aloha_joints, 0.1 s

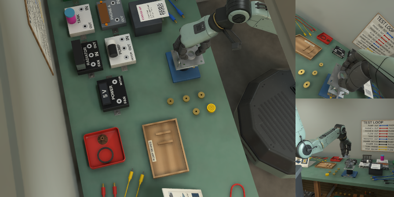R joints 39 9 101 8 -73 -13, 535 -312 194, 0 0 -100, 90 -45 0, 26, tips 20 33 149, 31 77 150, 8 78 150, -13 51 67. Torso joints 826. Base. Camera 1046 186 1591, -20 -29 -94, -84 54 1
[0.686, 0.154, 1.761, 0.145, -1.281, -0.219, 0.22, 0.020, 0.033, 0.149, 0.031, 0.077, 0.150, 0.008, 0.078, 0.150, -0.013, 0.051, 0.067, 0.826, 0.000, 0.000, 0.000]

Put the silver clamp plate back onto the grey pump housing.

[0.749, 0.180, 1.695, 0.173, -1.248, -0.273, 0.09, 0.023, 0.052, 0.143, 0.029, 0.067, 0.147, 0.008, 0.069, 0.147, -0.013, 0.051, 0.067, 0.825, 0.000, 0.000, 0.000]
